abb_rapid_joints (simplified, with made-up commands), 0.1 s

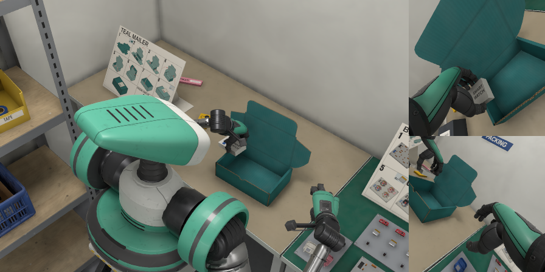R joints -18 35 32 131 79 -55 -30, 433 -299 164, 45 27 -85, 74 43 52, 59, tips 15 10 124, 24 84 125, 7 84 125, -10 40 66, -22 39 60. L joints 55 28 -53 115 24 -98 47, 503 64 141, 3 13 -99, -99 13 -1, 51, tips 15 -15 124, 21 -81 125, 4 -81 125, -12 -77 121, -27 -77 109. Torso joints 253. Base. Camera -427 -555 1269, 55 46 -70, 64 -77 0
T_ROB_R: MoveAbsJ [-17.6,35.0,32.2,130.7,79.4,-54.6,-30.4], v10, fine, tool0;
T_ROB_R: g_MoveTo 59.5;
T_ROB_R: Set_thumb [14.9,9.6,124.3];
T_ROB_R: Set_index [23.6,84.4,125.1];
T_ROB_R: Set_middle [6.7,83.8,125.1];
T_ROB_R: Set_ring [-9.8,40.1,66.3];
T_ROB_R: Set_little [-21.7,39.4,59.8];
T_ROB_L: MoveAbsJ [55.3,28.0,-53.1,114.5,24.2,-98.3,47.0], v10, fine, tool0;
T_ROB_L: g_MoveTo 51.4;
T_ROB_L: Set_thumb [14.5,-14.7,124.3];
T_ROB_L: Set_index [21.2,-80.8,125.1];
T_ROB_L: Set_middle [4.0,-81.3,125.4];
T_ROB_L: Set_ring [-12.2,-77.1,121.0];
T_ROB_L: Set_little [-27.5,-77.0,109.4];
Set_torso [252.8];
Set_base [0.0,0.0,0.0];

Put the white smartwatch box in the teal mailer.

T_ROB_R: MoveAbsJ [-17.7,34.9,32.2,130.7,79.4,-54.5,-30.5], v10, fine, tool0;
T_ROB_R: g_MoveTo 59.7;
T_ROB_R: Set_thumb [15.0,9.4,124.2];
T_ROB_R: Set_index [23.6,84.6,125.1];
T_ROB_R: Set_middle [6.7,84.0,125.1];
T_ROB_R: Set_ring [-9.7,40.1,65.7];
T_ROB_R: Set_little [-21.5,39.5,59.8];
T_ROB_L: MoveAbsJ [58.3,19.8,-57.5,108.8,19.2,-103.1,51.0], v400, fine, tool0;
T_ROB_L: g_MoveTo 36.4;
T_ROB_L: Set_thumb [14.9,-28.7,122.3];
T_ROB_L: Set_index [21.0,-73.4,124.5];
T_ROB_L: Set_middle [4.1,-75.1,124.2];
T_ROB_L: Set_ring [-11.7,-75.5,120.8];
T_ROB_L: Set_little [-27.4,-76.9,109.4];
Set_base [0.1,0.0,0.0];
